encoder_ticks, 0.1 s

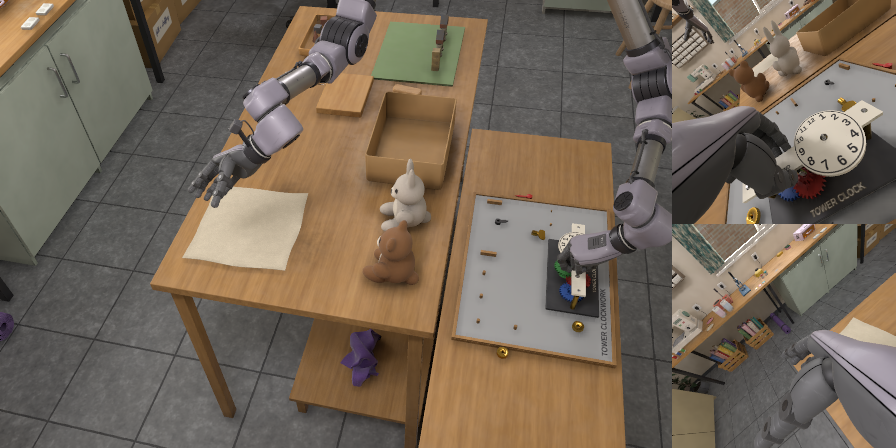R joints 48 -1 53 140 68 -34, 774 -276 354, 87 -8 -49, -31 -86 -40, 96, tips 15 -12 123, 26 105 124, 5 106 125, -16 106 122, -40 102 103. L joints -4 37 77 78 -74 -88, 334 427 90, -4 -3 -100, -33 94 -1, 24, tips 15 -28 124, 22 -67 125, 5 -67 125, -12 -43 56, -28 -40 51. Torso joints 675. Base. Camera 1383 535 1305, -53 -41 -74, -55 83 -6
2595,2033,2651,3637,2827,1659,96,15,-12,123,26,105,124,5,106,125,-16,106,122,-40,102,103,1999,2470,2926,2931,1210,1042,24,15,-28,124,22,-67,125,5,-67,125,-12,-43,56,-28,-40,51,675,0,0,2048

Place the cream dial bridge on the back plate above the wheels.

2595,2033,2650,3637,2827,1659,96,15,-12,123,26,105,124,5,106,125,-16,106,122,-40,102,103,2006,2463,2910,2926,1210,1032,9,20,-63,110,20,-48,119,5,-51,118,-12,-43,56,-28,-40,51,675,0,0,2048
